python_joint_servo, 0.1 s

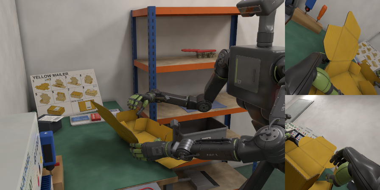R joints 8 27 20 87 107 -61 -76, 525 -319 117, 61 53 -59, 45 38 81, 34, tips 16 22 124, 21 72 126, 4 72 125, -13 71 122, -27 74 109. L joints 52 31 -82 81 81 2 65, 555 -36 65, 0 -97 -24, -99 -2 10, 96, tips 15 14 122, 21 -108 123, 4 -108 125, -13 -109 121, -28 -106 101. Torso joints 457. Base. Camera 820 932 556, -25 -93 -27, -96 26 -3
right.servo_j([0.134, 0.471, 0.341, 1.513, 1.863, -1.057, -1.319])
right.gripper.move(0.034)
right.move_thumb(0.016, 0.022, 0.124)
right.move_index(0.021, 0.072, 0.126)
right.move_middle(0.004, 0.072, 0.125)
right.move_ring(-0.013, 0.071, 0.122)
right.move_little(-0.027, 0.074, 0.109)
left.servo_j([0.912, 0.537, -1.438, 1.412, 1.405, 0.035, 1.137])
left.gripper.move(0.096)
left.move_thumb(0.015, 0.014, 0.122)
left.move_index(0.021, -0.108, 0.123)
left.move_middle(0.004, -0.108, 0.125)
left.move_ring(-0.013, -0.109, 0.121)
left.move_little(-0.028, -0.106, 0.101)
torso.move(0.457)
base.move(0.000, 0.000, 0.000)

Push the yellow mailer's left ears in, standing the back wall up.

right.servo_j([0.152, 0.469, 0.345, 1.446, 1.875, -1.083, -1.372])
right.move_thumb(0.015, 0.022, 0.124)
right.move_ring(-0.013, 0.071, 0.121)
left.servo_j([0.911, 0.537, -1.438, 1.414, 1.405, 0.035, 1.137])
left.move_index(0.021, -0.107, 0.123)
left.move_middle(0.004, -0.108, 0.124)
left.move_ring(-0.013, -0.109, 0.120)
